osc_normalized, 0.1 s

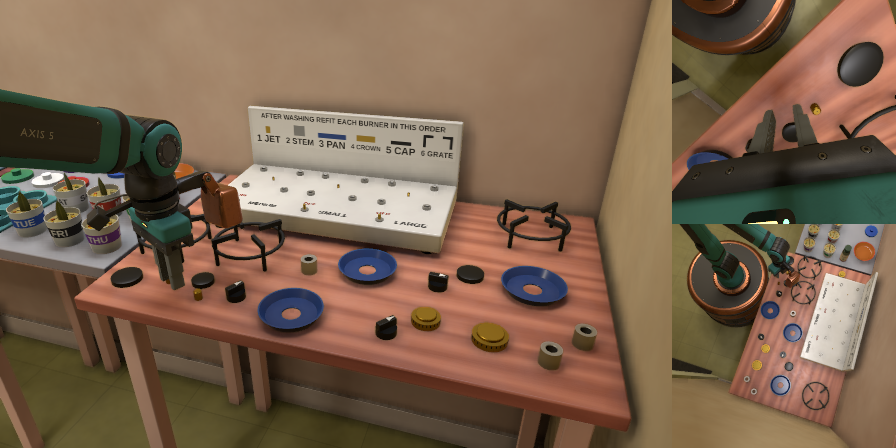R 420 100 41, 0 0 -100, 12 99 0, 26. Camera 45 -569 522, 67 56 -48, 63 -77 -2

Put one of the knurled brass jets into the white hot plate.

[0.027, -0.044, -0.008, 0.001, 0.002, 0.091, 0.53]
